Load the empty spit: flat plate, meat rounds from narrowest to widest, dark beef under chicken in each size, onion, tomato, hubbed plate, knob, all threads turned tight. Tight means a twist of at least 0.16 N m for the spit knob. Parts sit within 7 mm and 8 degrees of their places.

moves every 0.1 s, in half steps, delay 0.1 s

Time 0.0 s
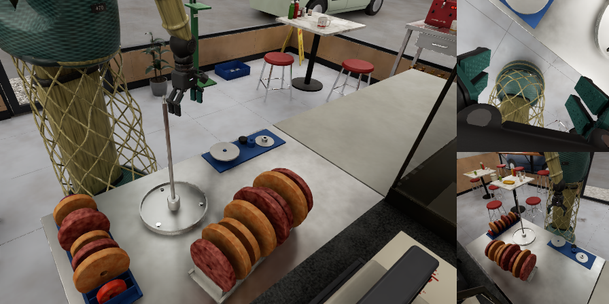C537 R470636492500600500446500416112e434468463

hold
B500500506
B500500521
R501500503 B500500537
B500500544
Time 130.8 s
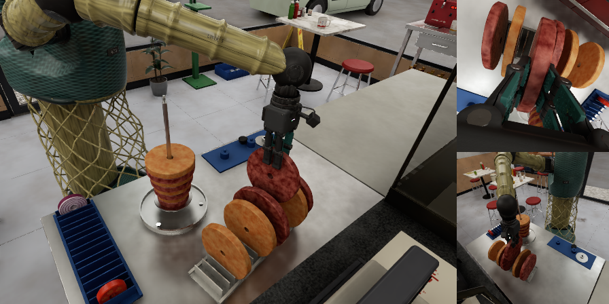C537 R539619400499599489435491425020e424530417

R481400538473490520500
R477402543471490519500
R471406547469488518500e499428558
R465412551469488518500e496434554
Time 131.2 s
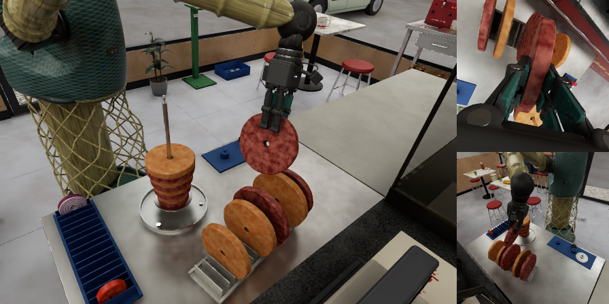C537 R534594408486593467444465425020e425514428

R461424551471488519500
R456432552469488520500
R450440551469488520500
R447446554469486518500e481440553
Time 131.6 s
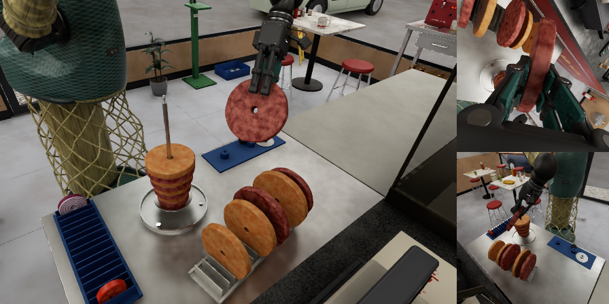C537 R526578418479581445457442431020e423499440

R439456551470486516500e477444547
R434466547470486516500e475446548
R429476543469488518500e475448548
R424484541467486517500e475452548
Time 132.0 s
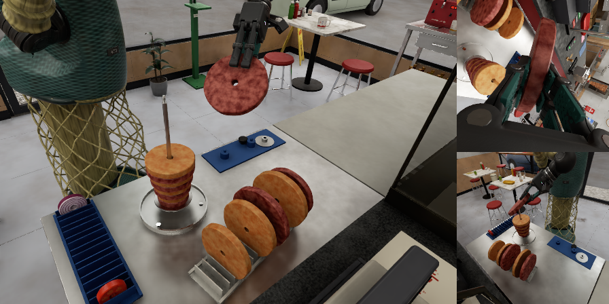C537 R513568429477563426472423443020e417486451

R420494535468486515500e473454547
R416502527469486514500e474462546
R415510519469486514500e478466541
R414518511467484513500e484472541
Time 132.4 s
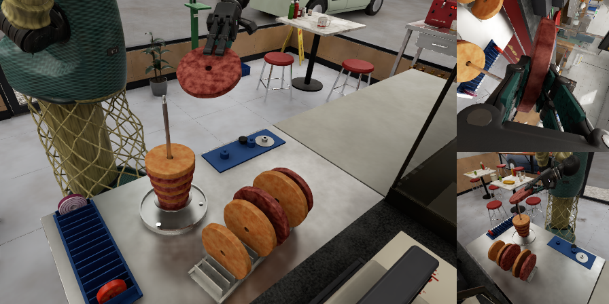C537 R496566437481541411486409461020e410476461

R418524502468484511500e494480538
R419530494469486509500e503488536
R429534485467486507500e515498532
R440536479470486505500e529504552
